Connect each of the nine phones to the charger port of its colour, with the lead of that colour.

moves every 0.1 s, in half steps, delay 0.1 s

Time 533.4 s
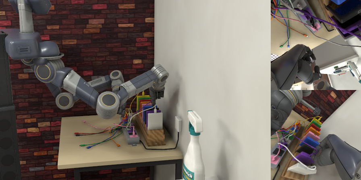C515 R521634688499599511495488599000t515539624i516555626m506545563r490543556l478542551e469610611 L485633672522495403512401508010t517471606i517435608m506457574r490459566l478461559e404635714

R490504502495490482500e496500489
R494506499497492488500
R499506497499494502500
hold
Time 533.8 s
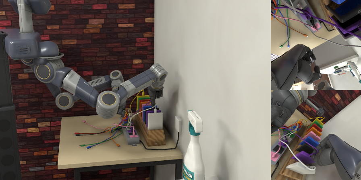C515 R521634688506599510489491599000t515539624i516555626m506545563r490543556l478542551e469609610 L485633672522495403512401508010t517471606i517435608m506457574r490459566l478461559e404636714

R499506502501498503500
hold
hold
R496500500
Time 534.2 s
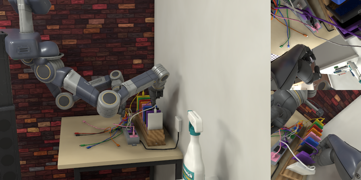C515 R521634688503599511487490599000t515539624i516555626m506545563r490543556l478542551e470608611 L485633672522495403512401508010t517471606i517435608m506457574r490459566l478461559e404636714

R496494500499502497500
R496494500500504491500
R491496500501504485500
R489498499502506481500
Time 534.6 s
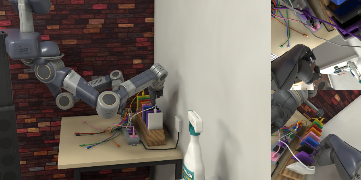C515 R521634688507599511489490599000t515539624i516555626m506545563r490543556l478542551e469609610 L485633672522495403512401508010t517471606i517435608m506457574r490459566l478461559e404636714

R489498499502506481500
R491498500502506481500
R491500500502504481500
R493498501502502487500
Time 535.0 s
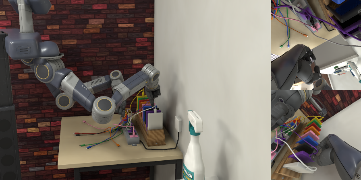C515 R520634688522597512491490599000t515539624i516555626m506545563r490543556l478542551e465613606 L485633672522495403512401508010t517471606i517435608m506457574r490459566l478461559e404636714

R496498500
hold
hold
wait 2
R498498499505506504500
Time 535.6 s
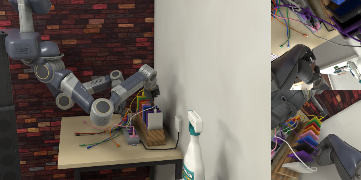C515 R520634688525596512491490599000t515539624i516555626m506545563r490543556l478542551e463615605 L485633672522495403512401508010t517471606i517435608m506457574r490459566l478461559e404636714

R499498497510510507500
R499500497509506504500
R498500499505502503500
R499500502502500505500
